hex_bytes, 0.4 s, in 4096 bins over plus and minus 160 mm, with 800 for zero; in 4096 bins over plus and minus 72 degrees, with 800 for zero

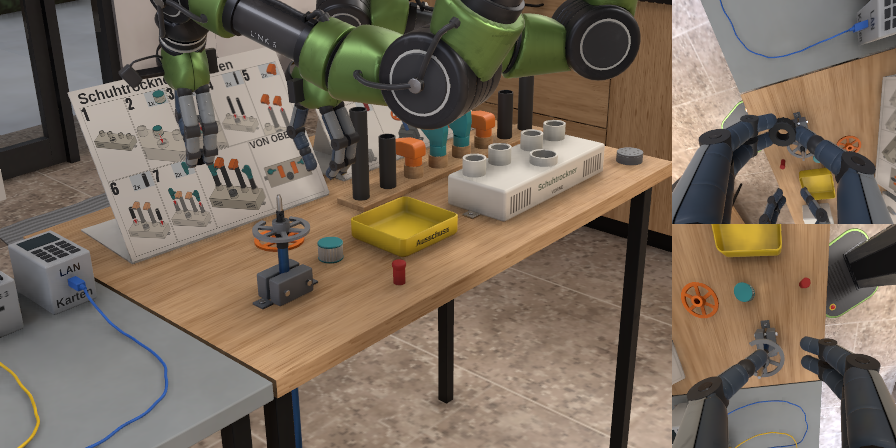R -40 479 1298, 5 100 -3, 71 -6 -70, 36, tips 0 -27 146, 12 26 147, -12 26 147. L -205 418 1197, 4 100 -8, -38 9 92, 18, tips 0 19 144, 12 -16 146, -12 -17 146. Base. Camera 685, -2 41 91, 100 5 0

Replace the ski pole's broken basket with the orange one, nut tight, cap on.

60E6789B38057EF83FB638008008008008008008008008009587A7A737FD80B816F9E8007D87DC8008297E380081F7E7800800800
